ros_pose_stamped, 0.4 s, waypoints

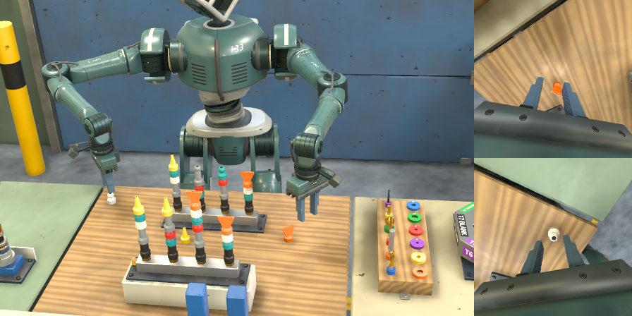R 414 -331 65, -1 0 -100, -86 -51 1, 36. L 628 266 106, 0 -1 -100, 67 -74 1, 36. Base. Camera 2140 228 1179, -86 -8 -51, -6 100 -6
right_pose: {position: {x: 0.4144, y: -0.3307, z: 0.0649}, orientation: {x: 0.869, y: -0.494, z: -0.002, w: 0.002}}
right_gripper: {position: 0.0365}
left_pose: {position: {x: 0.6280, y: 0.2656, z: 0.1056}, orientation: {x: 0.933, y: 0.360, z: 0.001, w: 0.003}}
left_gripper: {position: 0.0356}
base: {forward: 0.0000, left: 0.0000, turn_left: 0.000}

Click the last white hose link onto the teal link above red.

right_pose: {position: {x: 0.4115, y: -0.3311, z: 0.0290}, orientation: {x: 0.869, y: -0.495, z: -0.003, w: 0.003}}
left_pose: {position: {x: 0.6283, y: 0.2661, z: 0.1054}, orientation: {x: 0.933, y: 0.361, z: 0.000, w: 0.004}}
base: {forward: 0.0001, left: 0.0000, turn_left: 0.000}
